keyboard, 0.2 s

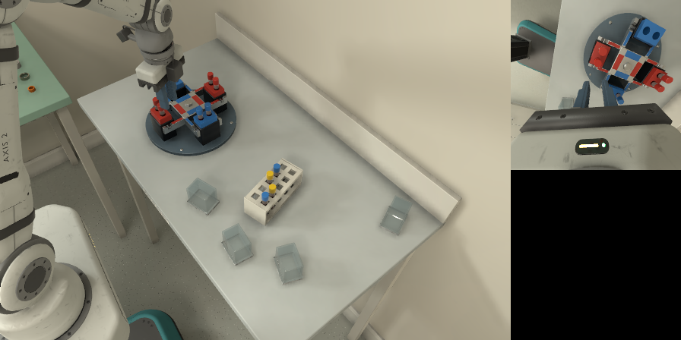R -198 665 732, 0 100 1, 43 -1 90, 22. Base. Camera 818, 0 79 62, 100 -1 0

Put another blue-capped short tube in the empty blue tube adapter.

> d37 f1 s36 q10
